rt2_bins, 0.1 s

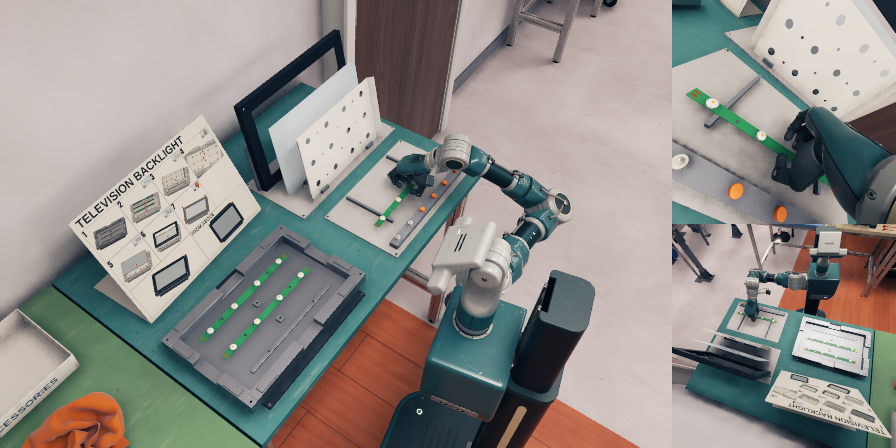R 335 -413 13, 5 -1 -100, 99 -16 5, 11, tips 17 28 107, 18 66 107, 6 43 74, -10 40 66, -21 39 59. Base. Camera 29 692 1205, 28 -59 -76, -91 -42 -1

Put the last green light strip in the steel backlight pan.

0 128 128 126 128 128 128 224 128 128 128 128 128 128 128 128 128 128 128 128 128 128 128 128 128 128
